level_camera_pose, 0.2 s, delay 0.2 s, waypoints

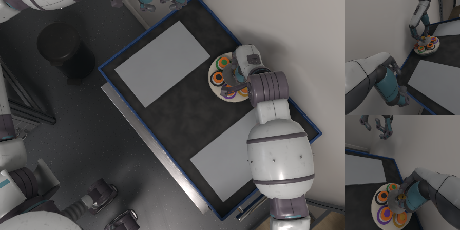R 211 933 301, 0 100 0, 2 0 100, 15, tips 20 40 153, 33 76 154, 9 75 154. L -33 887 492, 0 100 1, -100 0 -7, 25, tips 24 -27 133, 25 -90 135, 9 -54 93. Base. Camera 1042, 0 99 17, 100 0 0
R553733325500600500502500600015t500500500i500500500m500500500 L492722373500600501400500493025t500500500i500500500m500500500 B500500500

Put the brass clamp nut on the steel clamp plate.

R552733325500600500562500579000t502513496i499493498m499495497 L492722373500600500400500493025t500501500i501500500
